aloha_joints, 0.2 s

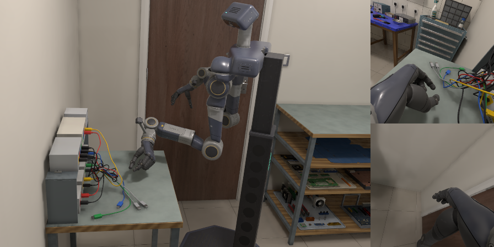R joints 27 5 -3 128 14 -98 -17, 390 -279 133, 0 0 -100, 100 0 0, 96, tips 15 -12 123, 21 106 124, 4 106 125, -13 107 122, -28 104 102. L joints 6 4 1 95 -62 -99 151, 362 454 70, 40 68 -61, 86 -51 0, 4, tips 15 -33 123, 16 -61 125, 6 -43 73, -10 -40 65, -22 -39 59. Torso joints 661. Base. Camera -224 1760 834, 26 -90 -36, -95 -30 8
[0.106, 0.063, 0.021, 1.654, -1.079, -1.728, 2.629, 0.04, 0.015, -0.033, 0.123, 0.016, -0.061, 0.125, 0.006, -0.043, 0.073, -0.010, -0.040, 0.065, -0.022, -0.039, 0.059, 0.468, 0.090, -0.060, 2.234, 0.251, -1.711, -0.292, 1.00, 0.015, -0.012, 0.123, 0.021, 0.106, 0.124, 0.004, 0.106, 0.125, -0.013, 0.107, 0.122, -0.028, 0.104, 0.102, 0.661, 0.000, 0.000, 0.000]

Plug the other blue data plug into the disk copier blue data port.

[0.147, 0.159, 0.065, 1.460, -1.090, -1.731, 2.755, 0.06, 0.015, -0.031, 0.124, 0.016, -0.063, 0.126, 0.006, -0.044, 0.075, -0.010, -0.040, 0.067, -0.021, -0.040, 0.060, 0.468, 0.090, -0.060, 2.234, 0.251, -1.712, -0.292, 1.00, 0.015, -0.012, 0.123, 0.021, 0.106, 0.124, 0.004, 0.106, 0.125, -0.013, 0.107, 0.122, -0.028, 0.104, 0.102, 0.661, 0.000, 0.000, 0.000]
